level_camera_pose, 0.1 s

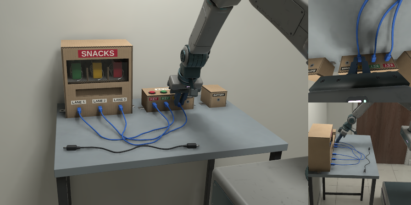R 104 396 1098, -13 87 48, -97 0 -26, 12. Camera 441, 1 34 94, 100 -3 0
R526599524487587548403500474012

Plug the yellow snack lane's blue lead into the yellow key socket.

R526599525487586549403500474000
